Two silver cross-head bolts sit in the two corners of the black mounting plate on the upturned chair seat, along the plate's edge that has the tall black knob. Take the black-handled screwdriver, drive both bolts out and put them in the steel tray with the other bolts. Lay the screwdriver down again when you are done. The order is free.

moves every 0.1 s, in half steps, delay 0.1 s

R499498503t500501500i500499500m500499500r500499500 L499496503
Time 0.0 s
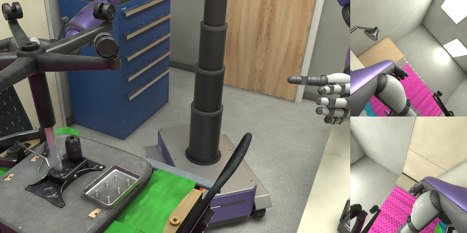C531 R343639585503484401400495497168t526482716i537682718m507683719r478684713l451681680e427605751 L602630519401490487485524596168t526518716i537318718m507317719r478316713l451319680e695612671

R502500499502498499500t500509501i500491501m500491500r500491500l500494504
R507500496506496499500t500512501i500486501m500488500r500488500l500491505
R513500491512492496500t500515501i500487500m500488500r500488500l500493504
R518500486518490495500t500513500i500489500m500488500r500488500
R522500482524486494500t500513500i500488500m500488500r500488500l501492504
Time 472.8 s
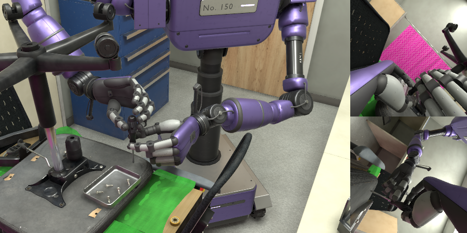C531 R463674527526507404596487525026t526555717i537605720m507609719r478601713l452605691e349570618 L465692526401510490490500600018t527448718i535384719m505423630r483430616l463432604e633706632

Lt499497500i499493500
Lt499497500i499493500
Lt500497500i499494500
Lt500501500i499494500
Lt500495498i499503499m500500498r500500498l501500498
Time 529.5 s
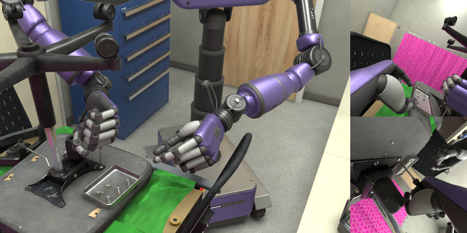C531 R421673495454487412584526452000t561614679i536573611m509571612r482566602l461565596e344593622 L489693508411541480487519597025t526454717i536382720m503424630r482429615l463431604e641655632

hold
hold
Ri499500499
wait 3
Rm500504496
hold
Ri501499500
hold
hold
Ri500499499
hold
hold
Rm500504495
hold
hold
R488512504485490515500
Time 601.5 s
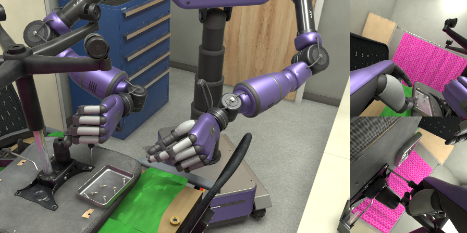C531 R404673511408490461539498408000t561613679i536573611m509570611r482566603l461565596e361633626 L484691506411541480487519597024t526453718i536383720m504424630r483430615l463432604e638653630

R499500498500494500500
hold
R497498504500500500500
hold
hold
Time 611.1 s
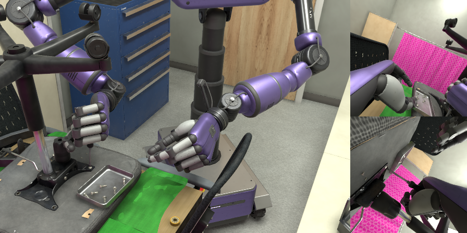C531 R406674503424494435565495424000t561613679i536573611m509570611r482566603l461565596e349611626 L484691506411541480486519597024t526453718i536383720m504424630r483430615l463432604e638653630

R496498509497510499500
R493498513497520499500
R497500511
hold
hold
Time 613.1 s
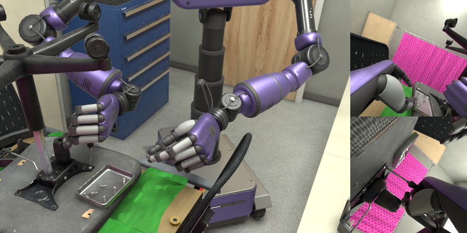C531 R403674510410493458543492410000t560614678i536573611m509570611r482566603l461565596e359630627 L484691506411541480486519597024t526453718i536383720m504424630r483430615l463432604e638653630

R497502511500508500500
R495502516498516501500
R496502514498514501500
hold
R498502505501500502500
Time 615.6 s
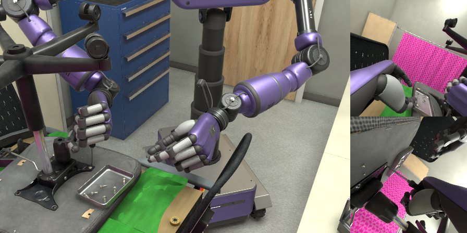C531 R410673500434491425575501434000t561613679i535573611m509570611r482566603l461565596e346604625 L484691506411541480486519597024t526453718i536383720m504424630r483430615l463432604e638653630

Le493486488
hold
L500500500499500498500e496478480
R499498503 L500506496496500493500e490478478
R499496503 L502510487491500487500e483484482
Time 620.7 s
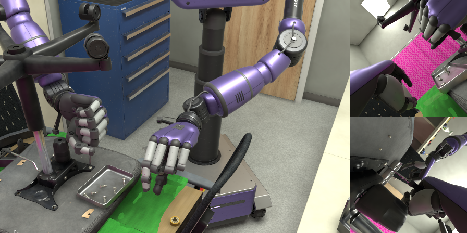C531 R426673491499496400600504499000t561614679i536573611m509570611r482566603l461565596e342574620 L485703481478571433531570564024t526453718i536383720m504424630r483430615l463432604e608633615

hold
hold
hold
Ri501499500
R500496504
R502494504
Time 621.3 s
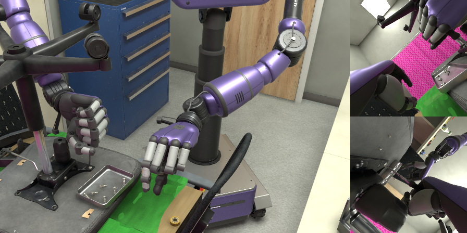C531 R426673491499496400600504499000t561613679i536573611m509570611r482566603l461565596e342574620 L485703481478571433531570564024t526453718i536383720m504424630r483430615l463432604e608633615

hold
hold
hold
R497498504
hold
R497498504
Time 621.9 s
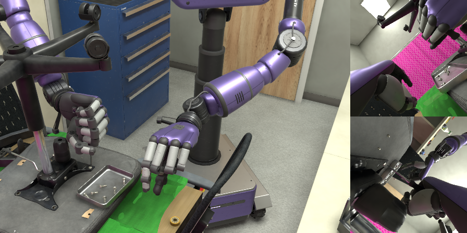C531 R426673491499496400600504499000t561613679i536573611m509570611r482566603l461565596e342574620 L485703481478571433531570564024t526453718i536383720m504424630r483430615l463432604e608633615

R496500502
R496500502
R497498504i500501500
hold
hold
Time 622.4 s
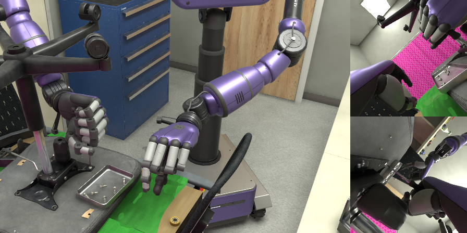C531 R425673491499496400600504499000t561614679i536574611m509570611r482566603l461565596e342574620 L485703481478571433531570564024t526453718i536383720m504424630r483430615l463432604e608633615

hold
R499500503
Ri499500500
hold
R499500503
hold
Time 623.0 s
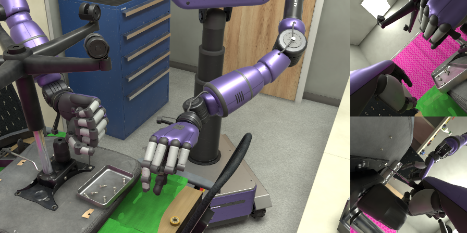C531 R425673491499496400600504499000t561614679i535574611m509570611r482566603l461565596e342574620 L485703481478571433531570564024t526453718i536383720m504424630r483430615l463432604e608633615

hold
Ri501499500
hold
hold
R502500504
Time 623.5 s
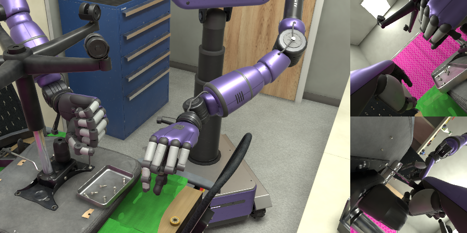C531 R425674491499496400600504499000t561613679i536573611m509570611r482566603l461565596e342575620 L485703481478571433531570564024t526453718i536383720m504424630r483430615l463432604e608633615

hold
hold
R502498504
hold
hold
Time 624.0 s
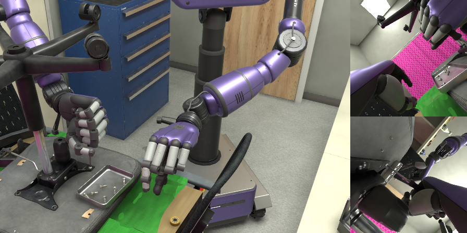C531 R426674491499496400600504499000t561613679i536573611m509570611r482566603l461565596e342575621 L485703481478571433531570564024t526453718i536383720m504424630r483430615l463432604e608633615

R500498504
hold
hold
hold
hold
R499500503
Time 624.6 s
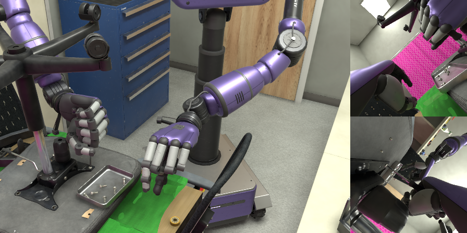C531 R426674491499496400600504499000t561613679i536573611m509570611r482566603l461565596e342575621 L485703481478571433531570564024t526453718i536383720m504424630r483430615l463432604e608633615

hold
R499500503
hold
Ri500501500
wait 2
R494498506497512499500
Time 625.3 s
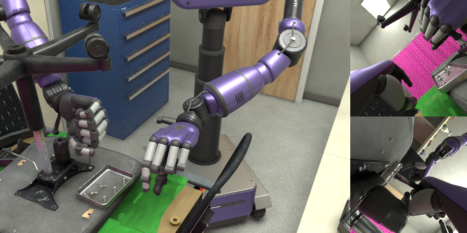C531 R426675491499497400600504499000t561614679i536574611m509570611r482566603l461565596e342575621 L485703481478571433531570564024t526453718i536383720m504424630r483430615l463432604e608633615

R486498508496520500500
R490500507496516500500
Ri500499500
hold
hold
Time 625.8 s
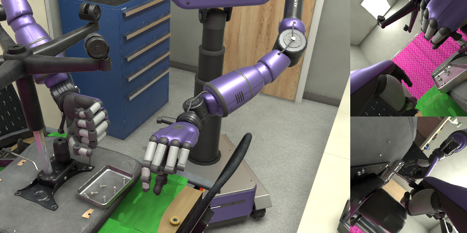C531 R423675492488495401599503488000t561614679i536573611m509570611r482566603l461565596e342578621 L485703481478571433531570564024t526453718i536383720m504424630r483430615l463432604e608633615

R492496506498510501500
R485496510497520499500
R489498508497516499500
R496498505498508501500
R499498503498502501500
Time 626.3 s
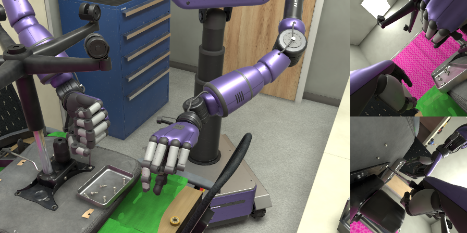C531 R420674493478494403598503478000t561614679i536573611m509570611r482566603l461565596e342580622 L485703481478571433531570564024t526453718i536383720m504424630r483430615l463432604e608633615

hold
R499498503 L500496504
R499494503 L495498512504502507500
R499490503 L492500518508502514500e498518513
R501488502 L486500528511502521500e502534524
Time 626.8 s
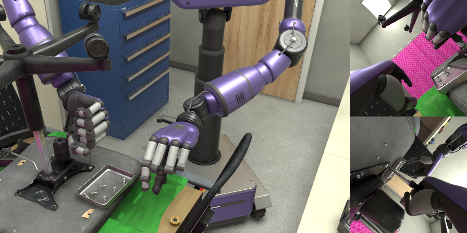C531 R421674493478494403598503478000t561614679i536573611m509570611r482566603l461565596e342579621 L483703483474572436528569566024t526453718i536383720m504424630r483430615l463432604e610635616

R501486502 L481498537514504526500e505544531
R503490505 L478498544517504532500
R505494509499504498500 L479498545516504534500
R510496515501506497500 L479498545516504534500
R516494521500508496500 L476496544519504535500
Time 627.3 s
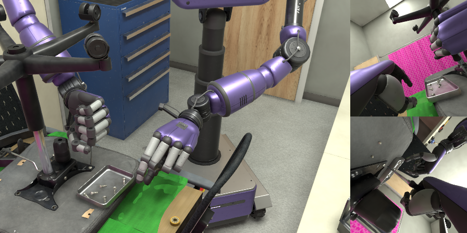C531 R422672494476494403597502476000t561614679i536573611m509570611r482566603l461565596e342579621 L476703494452571449512563577024t526453718i536383720m504424630r483430615l463432604e615645623

R519494526500512496500 L477494546519504535500e502530526
R521498532500512496500 L477494546518504534500e502530529
R524500532500512496500 L477494546518504534500e497534533
R523498531499512494500 L481492544518504534500e490544546
R520498530499512494500 L483490545518504534500e489546551
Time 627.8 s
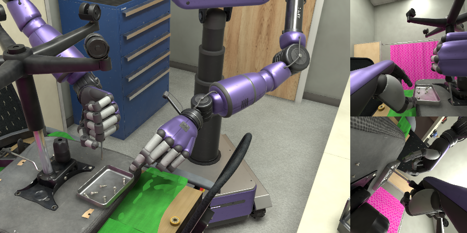C531 R427672501465495406594498465000t561614679i536573611m509570611r482566603l461565596e342587623 L469702507429561463497549587024t526453718i536383720m504424630r483430615l463432604e617655632

R516500526500510496500 L483490545518504534500e486544550
R512502518501506497500 L484486542516504534500e483542552
R508500511499504498500 L488488541516504534500
Ri500501500 L492484540519504535500
L493482542519502535500
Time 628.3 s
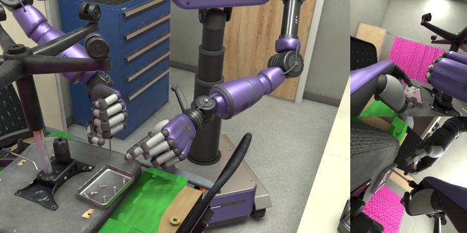C531 R430672505459496409591496459000t561614679i536573611m509570611r482566603l461565596e343593625 L464698519412541476489530595024t526453718i536383720m504424630r483430615l463432604e617666645

L494478540518502534500
L496480539518504534500
L498474535518504534500
Ri500499500 L501476531516502530500
L501476527514502526500
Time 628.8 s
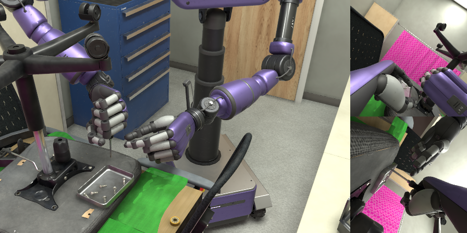C531 R430672505460496409591496460000t561614679i536574611m509570611r482566603l461565596e343593624 L462691529403517484486509599024t526453718i536383720m504424630r483430615l463432604e613674659

L499480523512502523500
L488486516508502519500
L476494506504500512500
L470500503503500505500
L475500500
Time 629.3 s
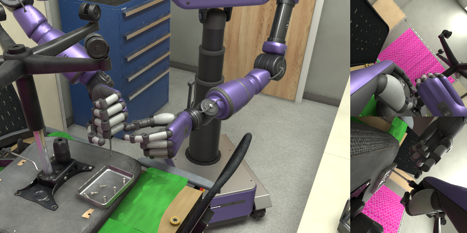C531 R429672505460496409591496460000t561614679i536573611m509570611r482566603l461565596e343593624 L458688532401503487487500599024t526453718i536383720m504424630r483430615l463432604e604676666

L488502502
L496500502
L501498502
hold
hold
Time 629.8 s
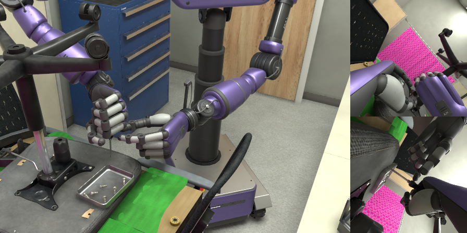C531 R430672505460496409591496460000t561614679i536573611m509570611r482566603l461565596e343593624 L457688532401504486486500599024t526453718i536383720m504424630r483430615l463432604e602676666

hold
Ri500500499
R497500504 L500498500
hold
L501498502
hold
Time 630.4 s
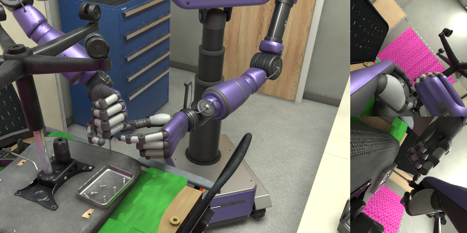C531 R429672505460496409591496460000t561614679i536573611m509570611r482566603l461565596e343593625 L457688532401504487486500599024t526453718i536383720m504424630r483430615l463432604e602676666

hold
hold
Le498490483
hold
Ri501500500 Le500492482
hold
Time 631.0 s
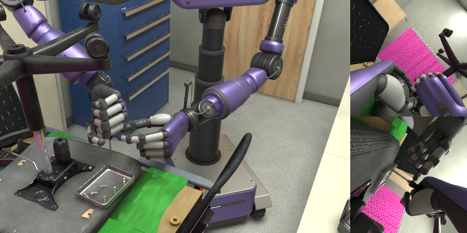C531 R429672505460496409591496460000t561614679i536573611m509570611r482566603l461565596e343593625 L457688532401504486486500599024t526453718i536383720m504424630r483430615l463432604e603676666

Le503492480
hold
hold
Ri499500500 Le504490478
hold
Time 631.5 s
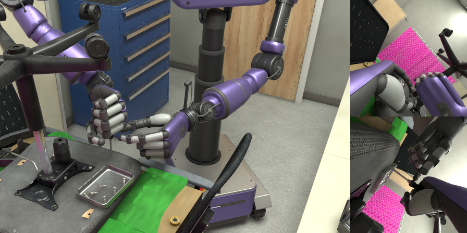C531 R429672505460496409591496460000t561614679i537573611m509570611r482566603l461565596e343593625 L457688532401504486486500599024t526453718i536383720m504424630r483430615l463432604e604675665

hold
Le506490477
hold
hold
Le506488474
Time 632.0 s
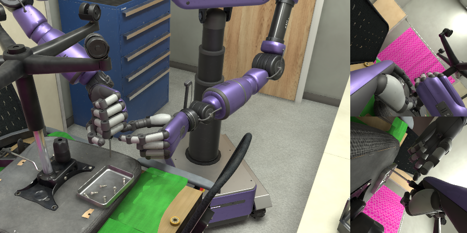C531 R429672505460496409591496460000t561614679i536574611m509570611r482566603l461565596e343593625 L457688531401504486486500599024t526453718i536383720m504424630r483430615l463432604e604675664

hold
hold
hold
Le510488472
hold
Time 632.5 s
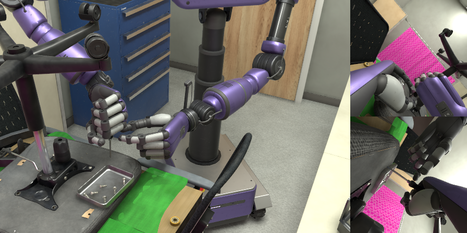C531 R429672505460496409591496460000t561614679i536574611m509570611r482566603l461565596e343593625 L457688532401504486486500599024t526453718i536383720m504424630r483430615l463432604e605675664

hold
Ri501499500 Le513488468
hold
hold
Le517484464
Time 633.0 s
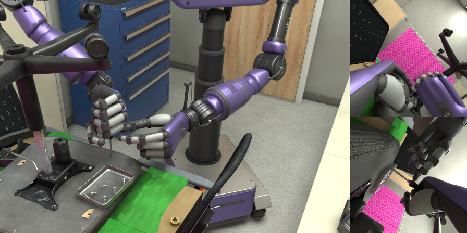C531 R429672505460496409591496460000t561613679i537573611m509570611r482566603l461565596e343593625 L457689531401504486486500599024t526453718i536383720m504424630r483430615l463432604e606675663

hold
Le520482460
Ri499500500
L498496505e522480456
Le528478451
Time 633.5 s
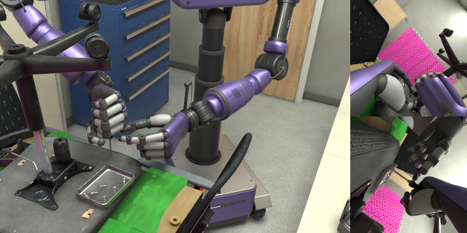C531 R429672505460496409591496460000t561613679i536573611m509570611r482566603l461565596e343593625 L457689531401504486486500599024t526453718i536383720m504424630r483430615l463432604e608674660

L498494505
Le533474444
L498490508498502501500
L500494504e538462430
Le538458427
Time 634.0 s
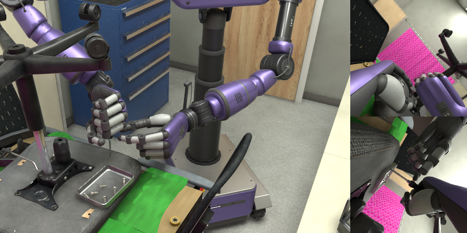C531 R429672505460496409592496460000t561613679i536573611m509570611r482566603l461565596e343593625 L457689531401503486486500599024t526453718i536383720m504424630r483430615l463432604e613671653

L496494505e532456428
Ri501501500 L488496502e511462444
L476496502e491468457
L467496502e478466459
L466496500e470468466
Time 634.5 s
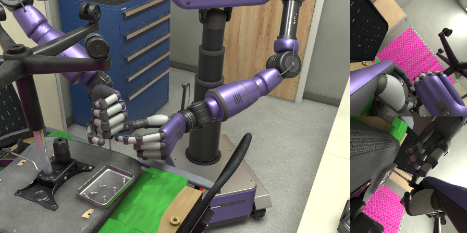C531 R429672505460496409591496460000t561614679i537574611m509570611r482566603l461565596e343593624 L452689531401502487487500599024t526453718i536383720m504424630r483430615l463432604e614664643

L468498499501500497500e468474474
L470498500e469478480
R499498503 L478500501e475484486
Ri499499500 L486498503e482486487
L495498503
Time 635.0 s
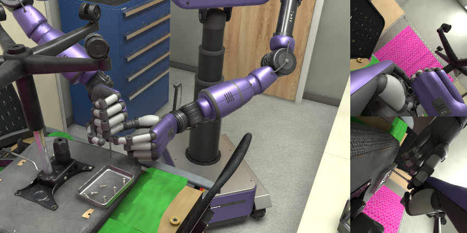C531 R429672505460496409591496460000t561614679i536574611m509570611r482566603l461565596e343593625 L446689530401503487487500599024t526453718i536383720m504424630r483430615l463432604e607661640

hold
hold
Lt500498500i499495500
Lt500494500i499500500
Li499500500
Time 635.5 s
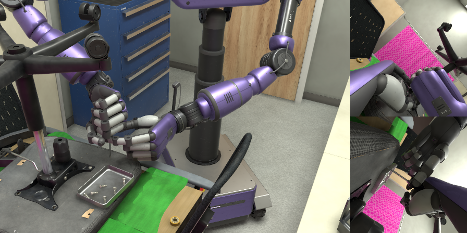C531 R429672505460496409591496460000t561614679i536573611m509570611r482566603l461565596e343593625 L446689530401503487487500599023t526451718i536380720m503424629r483430615l463432604e607661640

Lt500494500i499500500
Ri501500500 Lt500495500i499500500
Lt500495500
Lt500496500
Lt500496500
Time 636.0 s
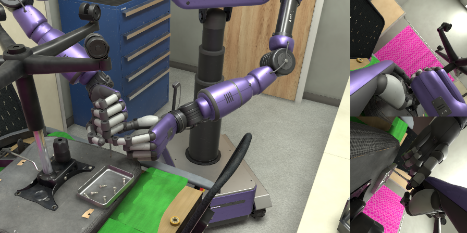C531 R429672505460496409591496460000t561614679i536573611m509570611r482566603l461565596e343593625 L446689530401503487487500599014t527443718i536380720m503424629r483430615l463432604e607661640

Lt500496500
Lt499496500
Lt499496500i498496500
Lt500496500
Lt500495500
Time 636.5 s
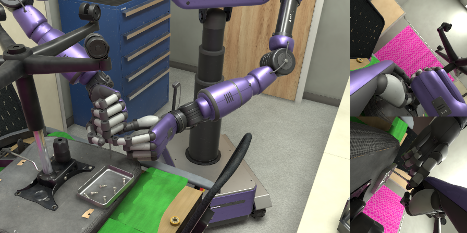C531 R429672505460496409591496460000t561614679i536573611m509570611r482566603l461565596e343593625 L446689530401503487487500599010t526437718i535377720m503424629r483430615l463432604e607661640

Ri499500500 Li499496499
Lt500498499i499500499
Lt501490496i500510498m500500497r500499496l501499497
Lt502479492i502522496m500501494r500500495l501499495
R499498503 Lt503474490i503527494m500501494r500500495
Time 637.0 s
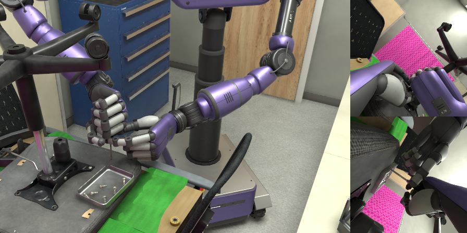C531 R429672505459496409591496460000t561614679i536573611m509570611r482566603l461565596e343593625 L446689530401503487487500599000t526427715i536382718m503424626r483429612l463431601e607661640

L500496504m500501494r500500495l501499496
Li499520494m501500494r500499495l501499496
Ri501500500 Lt502482493i495520494m503500494r500499495l501499496
Lm503500494r500499495l500499496
Lt503482493i495520494m503500495r500499495l500499496
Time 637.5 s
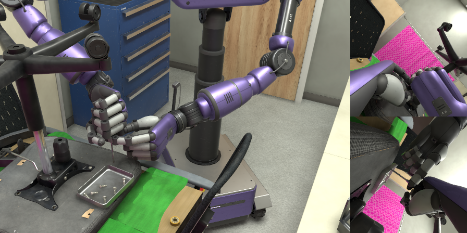C531 R429672505460496409591496460000t561614679i536573611m509570611r482566603l461565596e343593625 L445689530401503487487500599000t525425714i536383718m506425617r483429605l463429595e607661641

Lt505481493i497521494m503499495r499499495l500499496
Li497521494m502499496r499499496l500499496
Lm502498497r499498497l500499497
L501496506m501498498l500498498
L500496509t507480492i499521494m501498498r500497499l500499499
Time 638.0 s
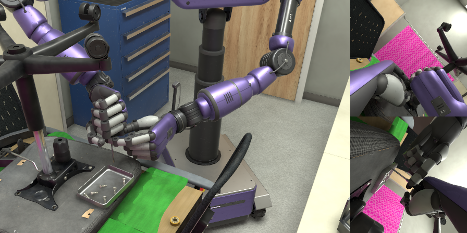C531 R429672505459495409591496460000t561614679i536573611m509570611r482566603l461565596e343594625 L446689530401503487487501599000t524426715i532383718m510423611r482427599l462427589e607661641

L499496514i500521494m500499499
L499496514i500521494m501499499r499498499
L499496512
hold
hold
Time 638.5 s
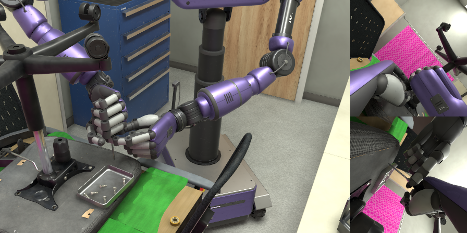C531 R429672505460496409592496460000t561614679i536573611m509570611r482566603l461565596e343593624 L445689532401504486486500599000t525426715i530383718m511421609r482425598l461427589e607663642

Ri499501499 Lt505480492i501521494
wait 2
Lt504479492
hold
Ri500499500
L499496507
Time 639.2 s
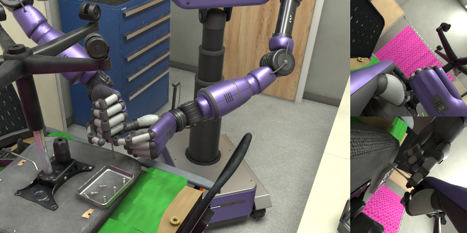C531 R429672505460496409592496460000t561614679i535574611m509570611r482566603l461565596e343593625 L445689532401503487487500599000t524426715i529383718m511421609r482425598l461427589e607662642

Ri501499500
Lt503480492i502522494
R502496499502496499500 L500496504
R505494497500490500500
R509490495500482500500
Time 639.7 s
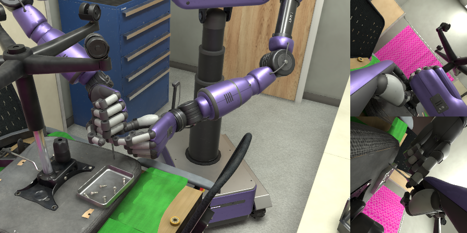C531 R430672505462496408592496462000t561613679i536573611m509570611r482566603l461565596e343591624 L445689532401503486486500599000t523426715i528383718m511421609r482425598l461427589e608663642

R512492493499476498500
R515494490499472498500
R518496491500468500500i500501500 Lt502480492
R518496491501468502500
R517498493503470501500
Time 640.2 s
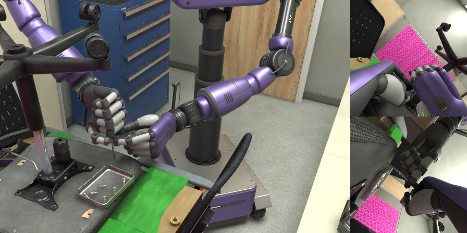C531 R436671502486495401599495486000t561613679i536573611m509570611r482566603l461565596e342581622 L445689532401503486486500599000t523426715i528383718m511421609r482425598l461427589e607663643

R509498495502482499500
hold
hold
hold
R511496499498486501500 Lt501480492
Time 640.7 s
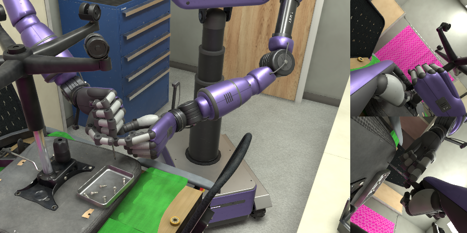C531 R439671501497496400600495497000t561614679i536574611m509570611r482566603l461565596e342579622 L445689532401503486486500599000t523426715i528383718m511421609r482425598l461427589e607663643

R520498496498470501500
R522498495500464500500
R519500497500466500500i499500500
R511500499501480502500
hold
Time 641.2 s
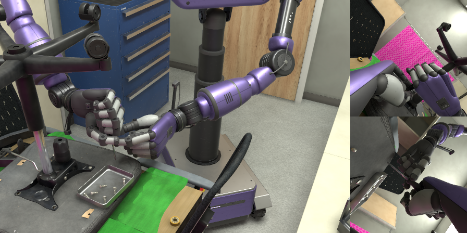C531 R445671501521495402597495522000t561613679i536573611m509570611r482566603l461565596e342578621 L445689532401504486486500599000t522426715i528383718m511421609r482425598l461427589e607663643

Lt500481492i503523494
hold
Ri501500500 Lt500486495i503517496
Lt500495499i501506499
Lt500501500i500499500l500500501
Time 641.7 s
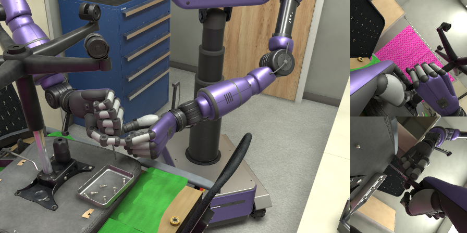C531 R445671501522496403597495522000t561613679i536573611m509570611r482566603l461565596e342578621 L445689532401503486486500599000t522427715i528382718m511421609r482425598l461427589e607663643

Lt500502500i499498500l500500501
Lt500503500i500497500l501500500
Lt500504500i500497500l501500500
Lt502516501i500493500m500502509r501504505l502503506
Lt503521502i499492501m500504513r501505507l501501506
